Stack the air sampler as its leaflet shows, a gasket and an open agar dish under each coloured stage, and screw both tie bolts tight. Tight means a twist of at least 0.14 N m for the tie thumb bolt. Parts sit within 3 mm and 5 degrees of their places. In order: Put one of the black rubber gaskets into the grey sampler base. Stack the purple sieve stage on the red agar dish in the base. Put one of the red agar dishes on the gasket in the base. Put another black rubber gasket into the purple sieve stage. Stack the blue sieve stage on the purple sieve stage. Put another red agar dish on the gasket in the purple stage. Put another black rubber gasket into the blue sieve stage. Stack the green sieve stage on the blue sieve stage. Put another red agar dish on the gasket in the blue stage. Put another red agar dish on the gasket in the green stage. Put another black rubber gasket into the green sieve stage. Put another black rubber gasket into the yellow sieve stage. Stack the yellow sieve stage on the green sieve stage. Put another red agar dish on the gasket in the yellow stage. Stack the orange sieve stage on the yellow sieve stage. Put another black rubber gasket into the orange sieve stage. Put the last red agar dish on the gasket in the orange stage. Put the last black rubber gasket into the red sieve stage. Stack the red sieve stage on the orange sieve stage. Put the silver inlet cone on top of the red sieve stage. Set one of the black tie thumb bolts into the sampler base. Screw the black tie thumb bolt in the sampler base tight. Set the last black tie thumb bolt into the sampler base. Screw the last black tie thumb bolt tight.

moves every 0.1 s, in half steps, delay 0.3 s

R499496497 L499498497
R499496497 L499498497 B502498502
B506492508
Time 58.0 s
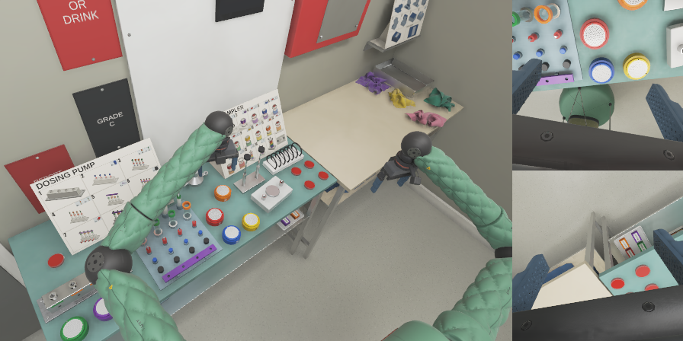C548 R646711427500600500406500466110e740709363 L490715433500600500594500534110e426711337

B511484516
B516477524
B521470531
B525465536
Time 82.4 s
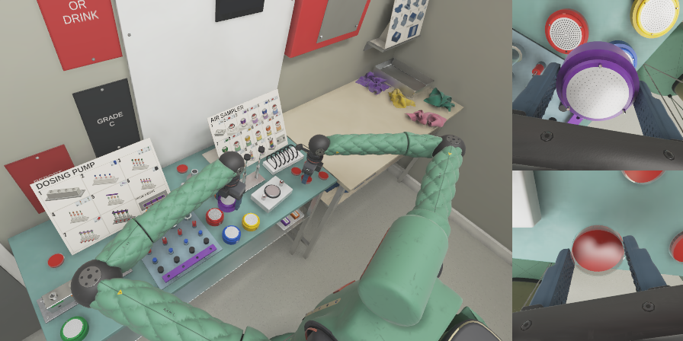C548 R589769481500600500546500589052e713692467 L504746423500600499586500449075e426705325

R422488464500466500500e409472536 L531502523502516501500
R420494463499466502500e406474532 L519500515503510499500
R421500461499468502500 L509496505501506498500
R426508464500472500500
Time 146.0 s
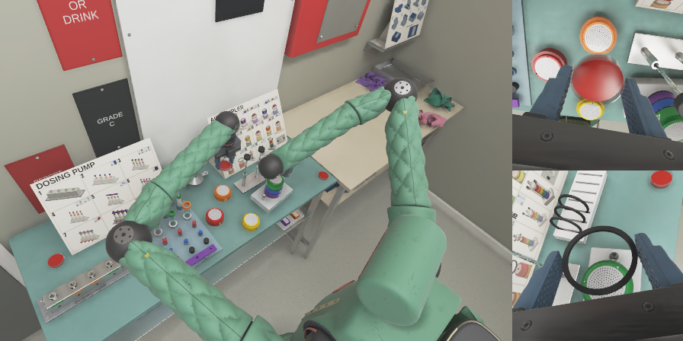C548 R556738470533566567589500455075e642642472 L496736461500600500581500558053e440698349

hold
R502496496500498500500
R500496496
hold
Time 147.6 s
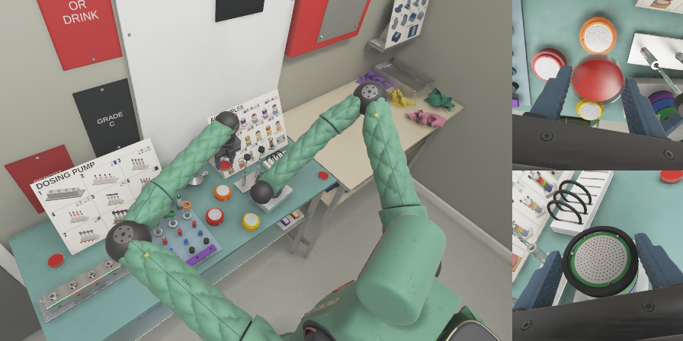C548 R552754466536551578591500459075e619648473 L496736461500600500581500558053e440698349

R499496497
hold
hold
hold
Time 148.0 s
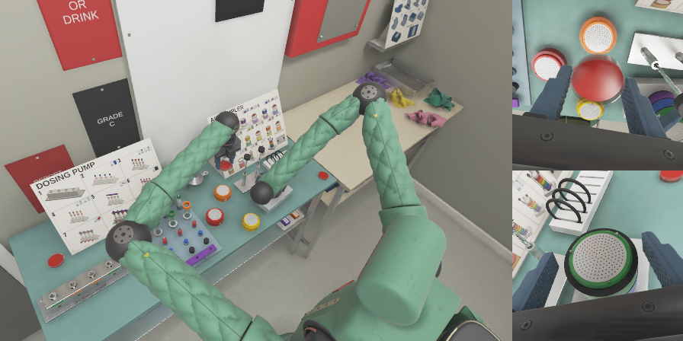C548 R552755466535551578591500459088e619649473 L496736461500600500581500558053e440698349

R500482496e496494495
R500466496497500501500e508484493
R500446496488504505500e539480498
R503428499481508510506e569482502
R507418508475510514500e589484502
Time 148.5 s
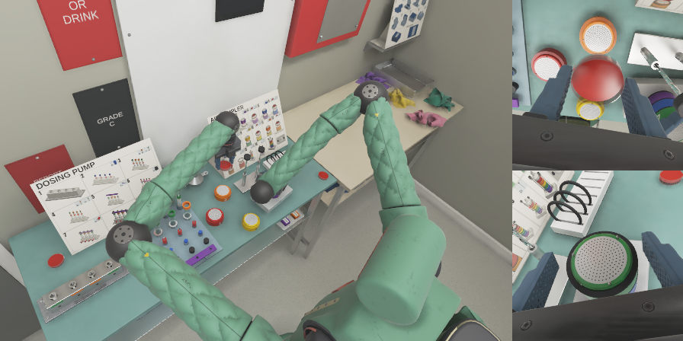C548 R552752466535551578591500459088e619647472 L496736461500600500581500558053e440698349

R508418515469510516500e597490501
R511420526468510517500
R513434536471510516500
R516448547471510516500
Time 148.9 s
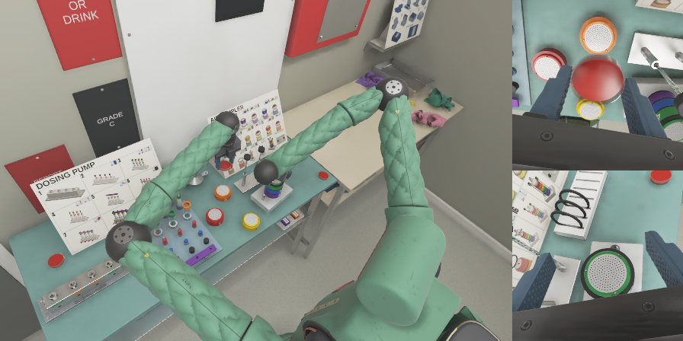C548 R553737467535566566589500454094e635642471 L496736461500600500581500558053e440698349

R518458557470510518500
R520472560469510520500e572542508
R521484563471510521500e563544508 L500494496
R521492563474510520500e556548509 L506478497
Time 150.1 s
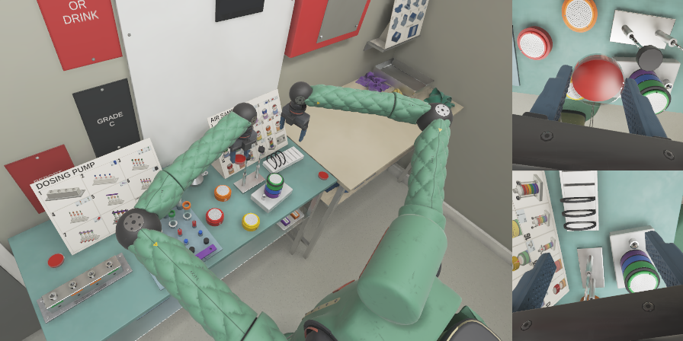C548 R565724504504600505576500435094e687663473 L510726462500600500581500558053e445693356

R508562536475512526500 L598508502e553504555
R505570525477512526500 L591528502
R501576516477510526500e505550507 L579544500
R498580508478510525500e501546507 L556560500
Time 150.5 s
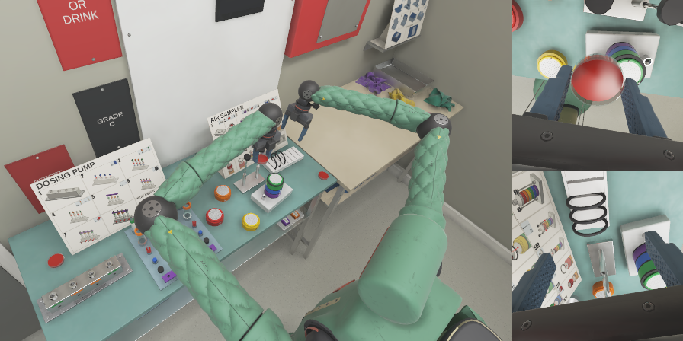C548 R568735515485598485571500430094e693675474 L532724463500600500581500558053e454692366

R495576502481510524500 L533568497
R495562497485506519500 L516558495
R497542494491504513500 L506538497
R500520496 L502516496
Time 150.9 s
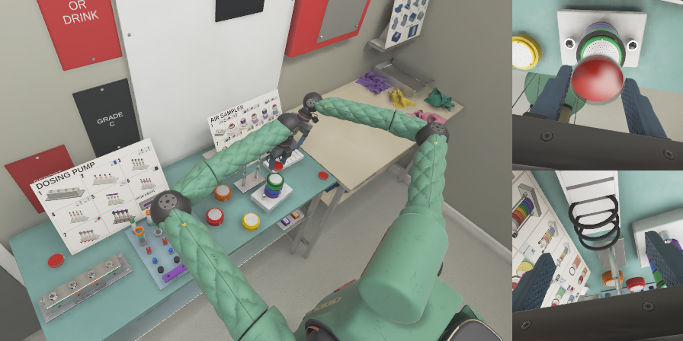C548 R568754521463587468564500423094e697685475 L550736464500600500581500558053e462696374

R502504496
hold
L499498497
hold
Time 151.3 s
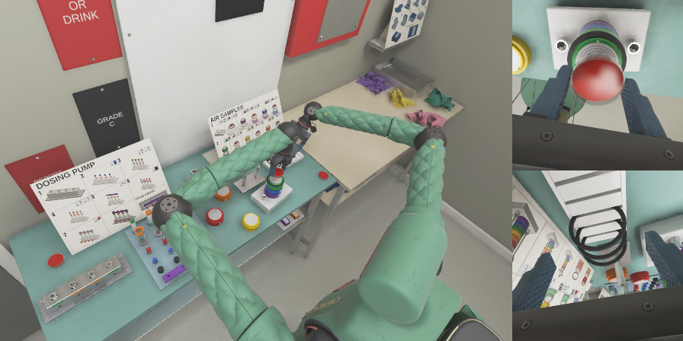C548 R568763520455582464562500422094e699692475 L552744464500600500581500558053e463701375

hold
hold
L499496497
hold
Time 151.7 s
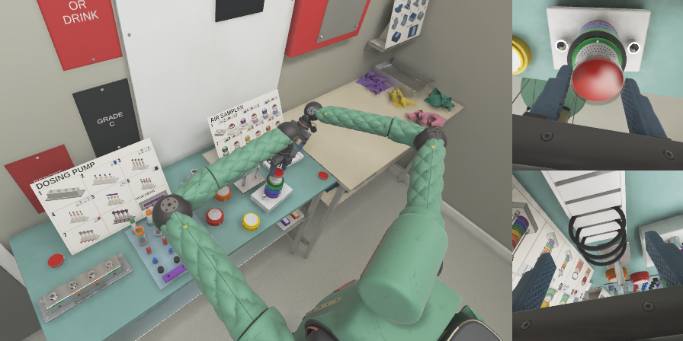C548 R568763520455582464562500422094e699692475 L552744464500600500581500558053e463702375

hold
R495516493 L499514497
R489538487 L497530496
R482554484 L497532496
R482554482 L499522497
R486538484 L502516496
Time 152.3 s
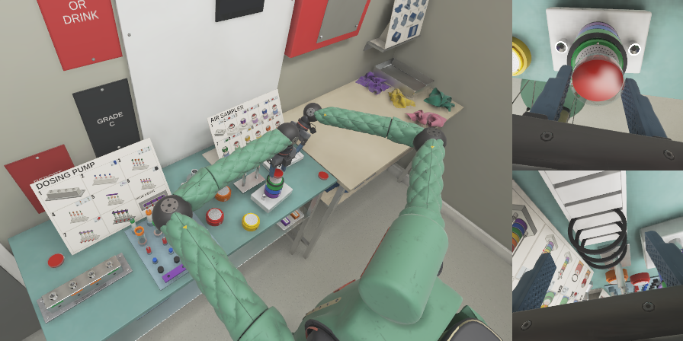C548 R567764520455582464562500422094e699692475 L552745464500600500581500558053e463702375

R492520489 L502512496
R495506493 L500506496
hold
hold
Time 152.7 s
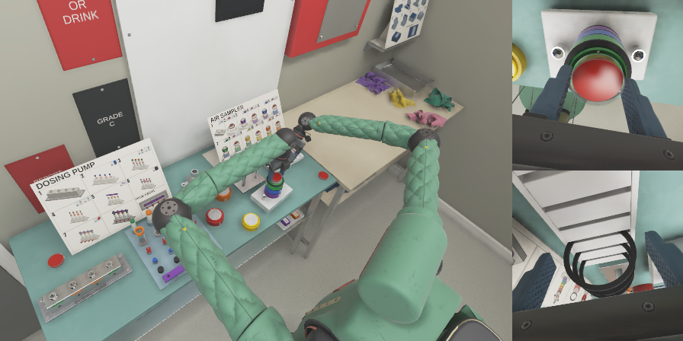C548 R564776517455582464562500422094e696696476 L552752464500600500581500558053e462706375

R501496498500500500477
L499500497e506498505
Re483500507 L499502497e508500506
R499498497
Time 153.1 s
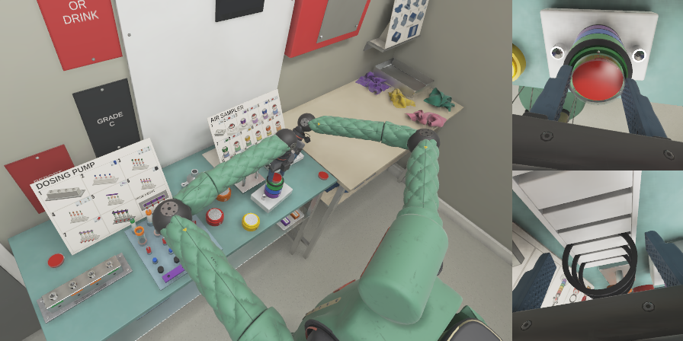C548 R563777517455582464562500422094e695696477 L552752464501600500581500558053e462707375

R499498497 L499498497500500500514
hold
hold
hold
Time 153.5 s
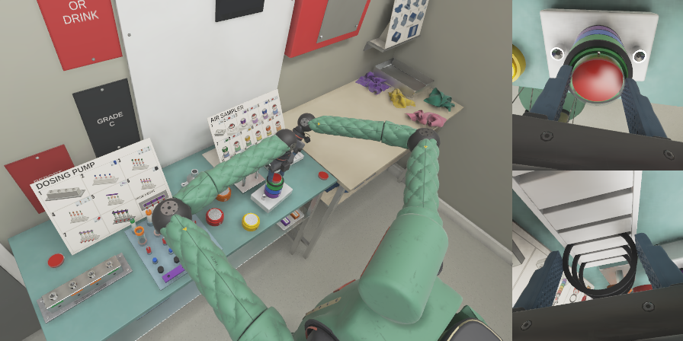C548 R563777517455582464562500422075e695695477 L551753464500600500581500558052e462706375

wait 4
L502496496
hold
hold
hold
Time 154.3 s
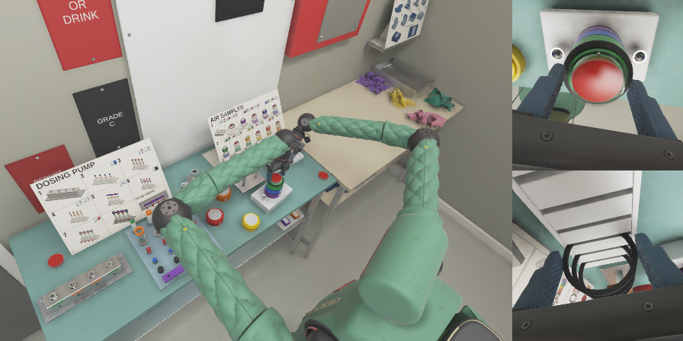C548 R563777517455582464562500422075e695696477 L551753464500600500581500558067e462706375

R499484497 L500482496
R502468496 L503466490500500500525
R507446495505498494500 L504452471
R514430494511496488500 L497448449502498501500
R520416492516492482500 L475460426502496501500
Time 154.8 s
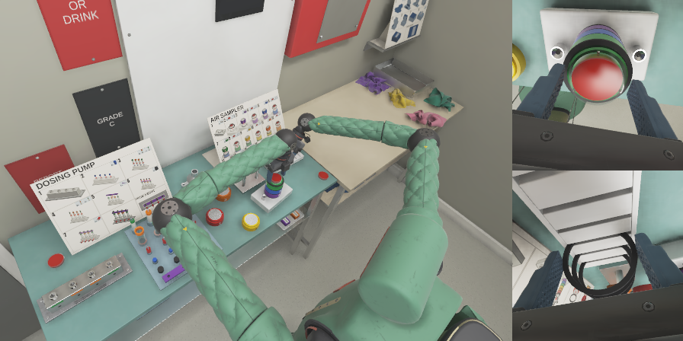C548 R563777517455582464562500422075e695695477 L552752464500600499581500558067e462705375

R524414492520490474500e484452501 L454484411500496500500
R523416491521490473500e482446500 L444510408498494499500
R520420488523490474500 L443530414498494499500
R517426484523490474500 L450550422498496499500e451534438
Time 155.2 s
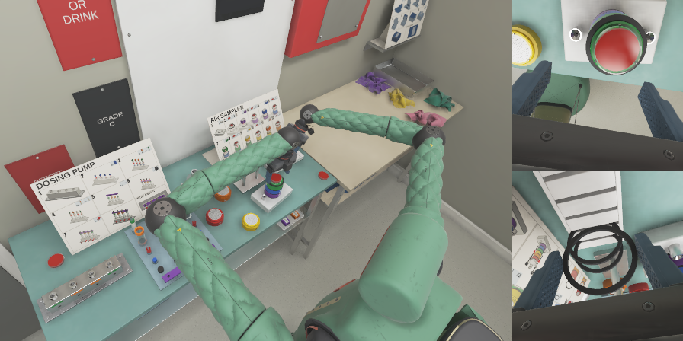C548 R566763516463588469565501424075e698690475 L550743454500600501580500560092e457701369

R513430480522490475500 L458564429500496500500e458536442
R509434478524490476500 L465572437499496502500
R505442473523490478500 L471572447497496501500
R498454474515492483500 L481554463
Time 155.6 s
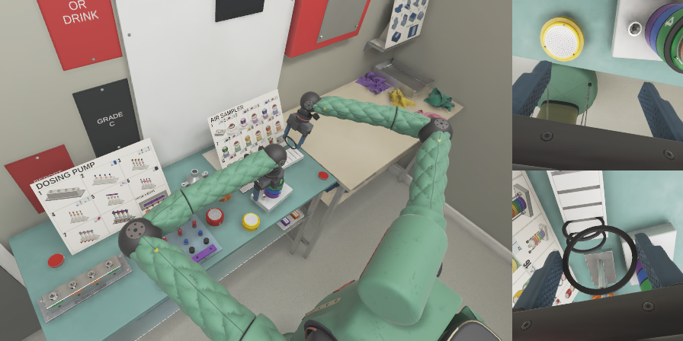C548 R570747514480596482570501428075e697678474 L539747437500600501578499562092e443706354

R497470480510496489500e475472505 L488542476500498500500
R499484488 L496520487
hold
R502500496501500498500
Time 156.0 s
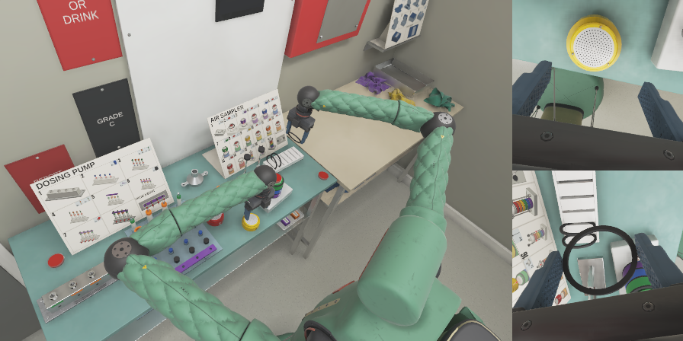C548 R572734509499600499575500434075e694671473 L532764424500600500576500565092e436714343

hold
L497498496
hold
hold
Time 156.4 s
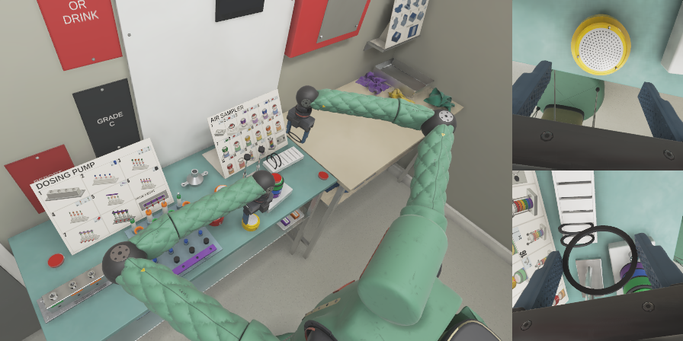C548 R572732508501600501575500434075e693669473 L531767423500600500576500565092e435715342

hold
R502494496
hold
hold
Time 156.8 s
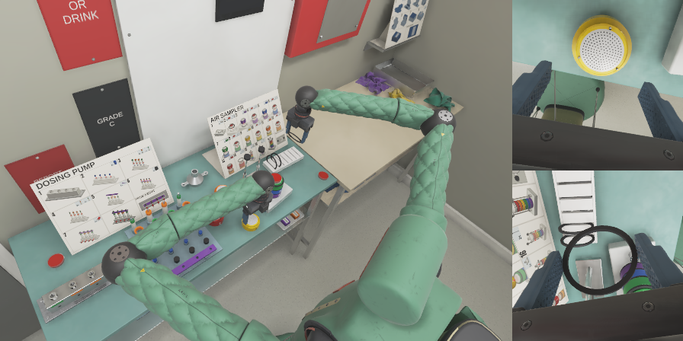C548 R572732508501600501576500434075e693669473 L531767423500600500576500565092e435715341

hold
L495512504
L490528511
L490546511
L491558509
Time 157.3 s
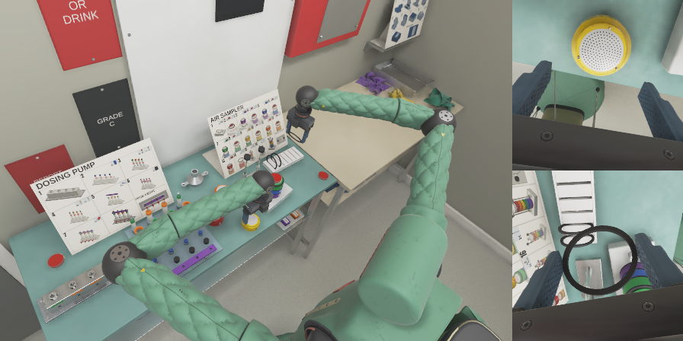C548 R572732508501600501576500434075e693669473 L531767423500600500576500565092e435715341

L495554504
L497542501
L499530497
L500516496
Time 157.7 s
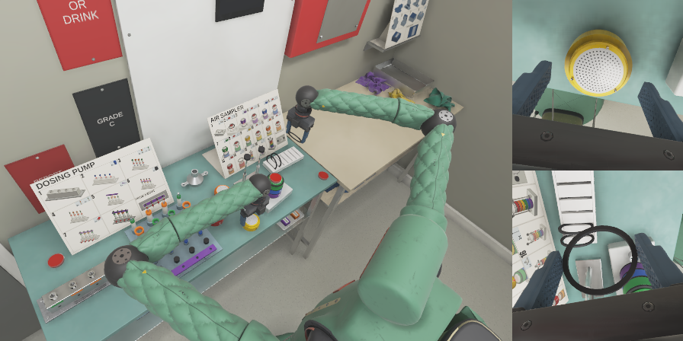C548 R572732508501600501576500434075e693669473 L529775425500600500576500565092e436721341

L499504497
L501500498
hold
L499498497500500500476
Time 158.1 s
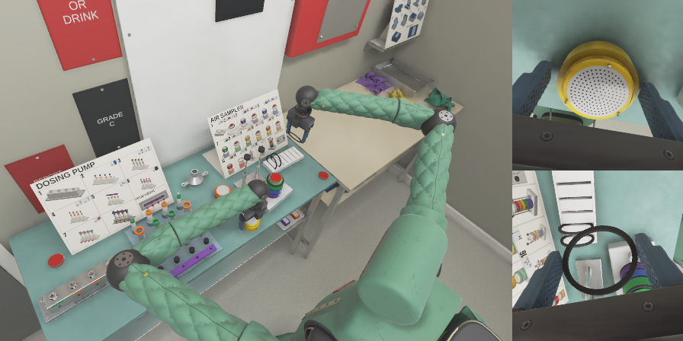C548 R572732508501600501576500434075e693669473 L529784426500600500576500565092e436725341

hold
hold
hold
hold
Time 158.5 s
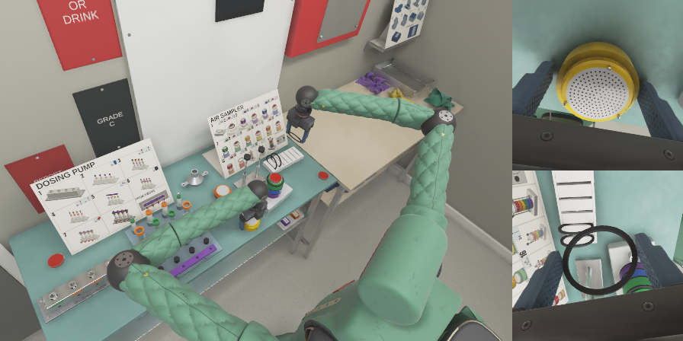C548 R572732508501600501576500434075e693669473 L529785426500600500576500565088e436726341

hold
L501484498
L501466498
L504444502500498500500e502472513
L507424508500496500500e504462518
L513410518500494500500e512458529
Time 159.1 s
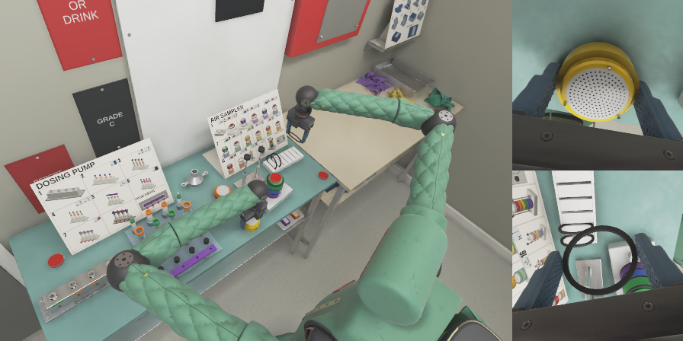C548 R572732508501600501576500434075e693669473 L529784426500600500576500565075e436725341

L518404525500492500500e519458537
L524404533500490500500e526454545
L524406540500490500500e528452546
L530410547500492500500
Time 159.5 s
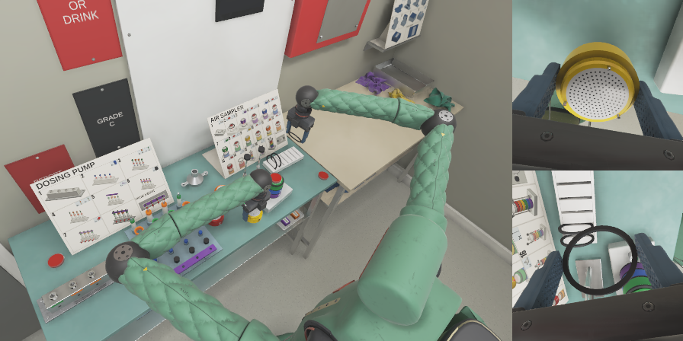C548 R572732508501600501576500434075e693669473 L530771428500600500574500567075e437717344

L536418557500490500500
L544442568502490501500
L549466575503492499500
L550488578503492499500
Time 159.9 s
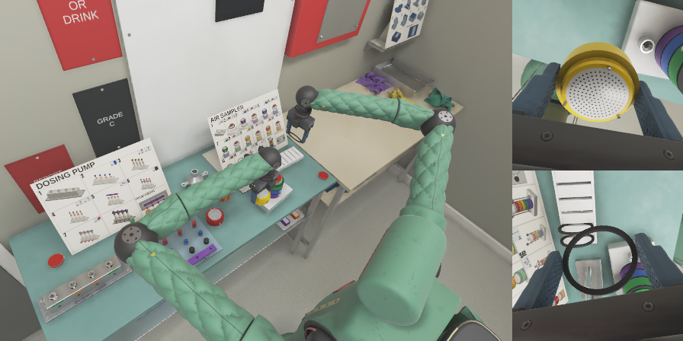C548 R572732508501600501576500434075e693669473 L536749438500600499569501572075e443705354

L544504575502492501500e562500562
L533512553
L523510534
L510506514
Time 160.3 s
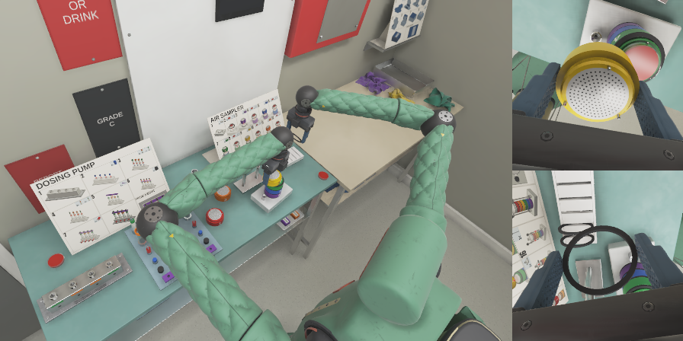C548 R572732508501600501576500434075e693669473 L546741455500600499564500577075e456701368

hold
hold
hold
L499516497
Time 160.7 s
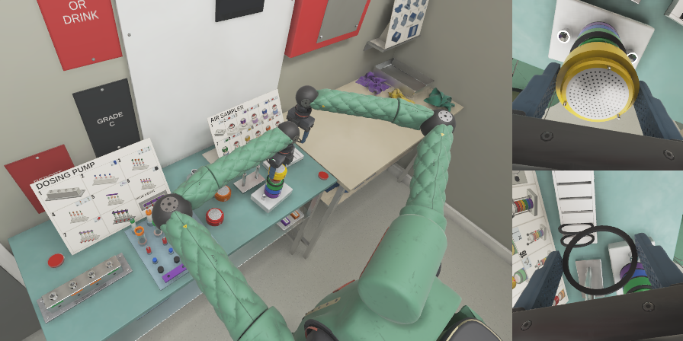C548 R572732508501600501576500434075e693669473 L552744464500600500562501578075e463701375

L499534497
L499536497
L500528496
L500522496
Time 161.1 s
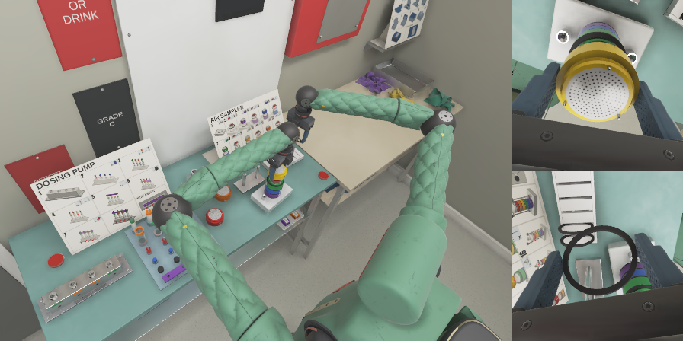C548 R572732508501600501576500434075e693669473 L552744464500600500562500578075e463702375

R500496496 L500514496
L502506496
L501502498500500500514
L499498497500500500513
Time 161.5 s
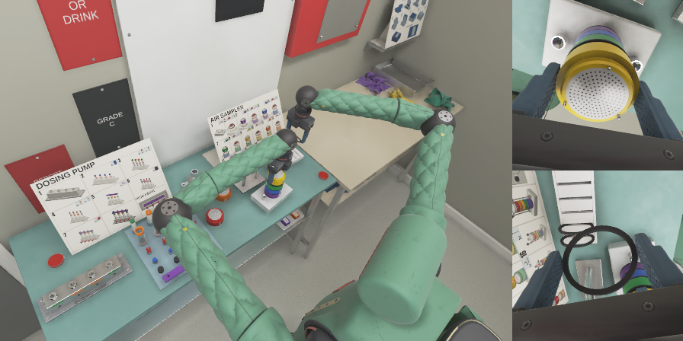C548 R572732508501600501576500434075e693669473 L551753464500600500562500578075e462706375

hold
hold
hold
hold
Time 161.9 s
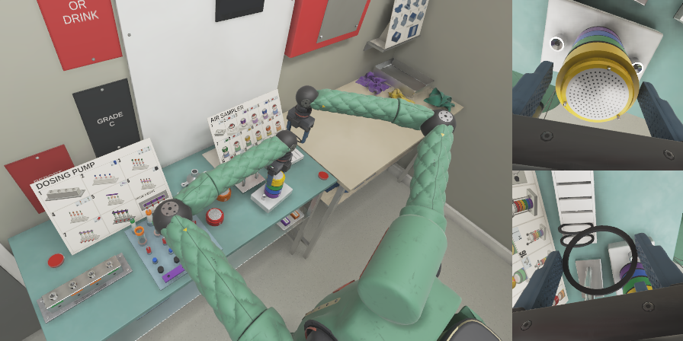C548 R572732508501600501576500434075e693669473 L552754464500600500562500578088e463707375

L501488498
L501476498
L498462499e506482505
L495452502500500500504
L485440503500502500500
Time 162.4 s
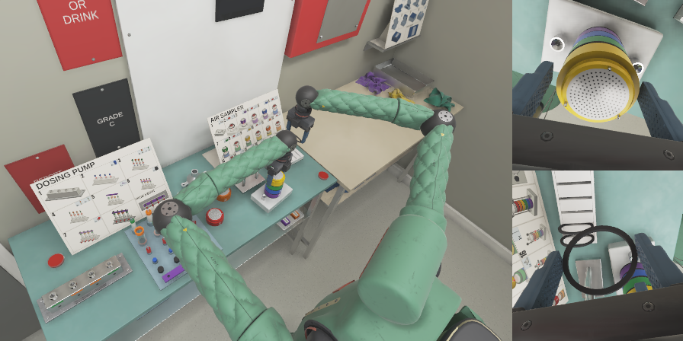C548 R572732508501600501576500434075e693669473 L551754464500600500562500578088e463707375

L470436500500504500500
L449446489500504500500
L432464478500506500500
L426488468500506500500e460502461
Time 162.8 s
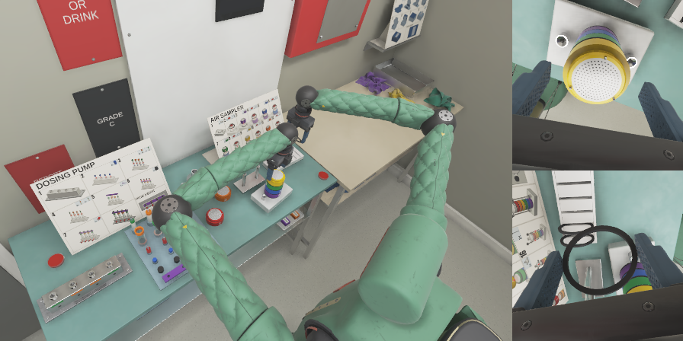C548 R572732508501600501576500434075e693669473 L550744465500600500563500578092e462701375

R498496495 L426502464500506500500e454510454
R495494484505498496500 L427512462500506500500e455516452
R491492470511494492500 L431520464500506500500
R484492458518492487500 L429526467500506500500
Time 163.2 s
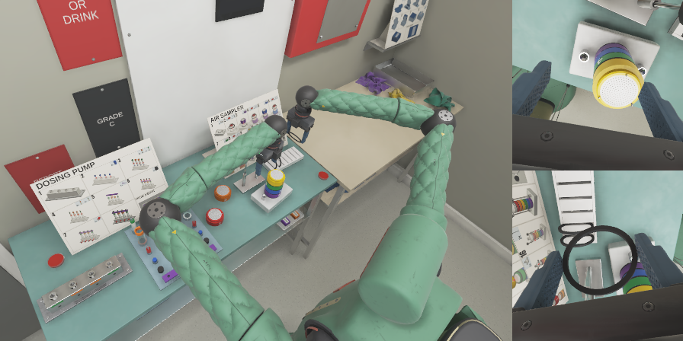C548 R572732508501600501576500434075e693669473 L536736461500600500566500575092e454698367

R479488449524492481500 L429528472500506500500
R477488445525492479500 L431534477500506500500
R476490447526492480500e433456508 L430540484500506500500
R479494449529490479500 L432544492500506500500
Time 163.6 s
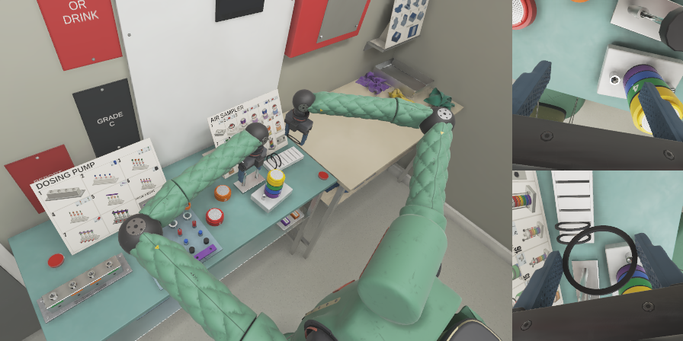C548 R570731502507599509578501437075e690666473 L520741454500600500570500572092e443701354

R481494450529490479500 L435548495500504500500
R480496451528490481500 L438550502500504500500
R479498453528490481500 L442548508500506500500e492524485
R479502450528490481500 L446548508
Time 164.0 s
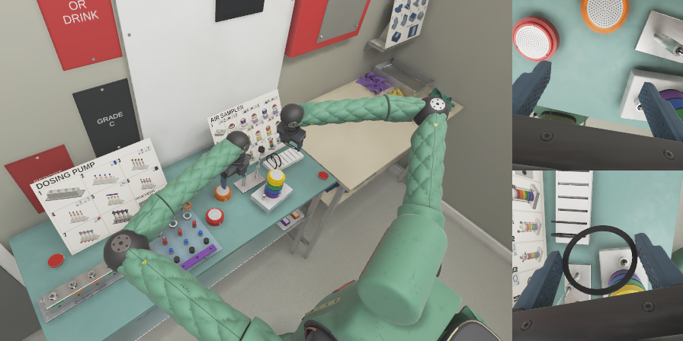C548 R565730492519594528581500442075e678656474 L507749451500600500573500569092e437707345

R477504449529492484500e404466497 L457540509502504501500
R477508449529492484500e397468494 L469530508
R479512450529490484500 L482516504
R479520453528490485500 L493508501
